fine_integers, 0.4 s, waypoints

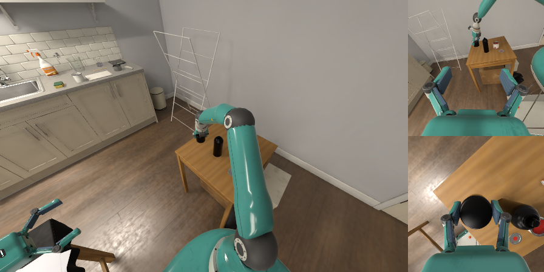R 583 -505 891, 31 -23 -92, -60 -80 0, 61. L 476 123 1088, 13 -98 -17, -96 -8 -28, 96. Camera 118 -59 1521, 50 -51 -70, -72 -70 0
58266,-50479,89143,28121,-9390,5624,6146,47578,12289,108841,12834,-14999,13965,9600

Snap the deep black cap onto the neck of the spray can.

50666,-50715,94175,27727,-10356,5405,5954,47560,12291,108854,12842,-15005,13976,9600
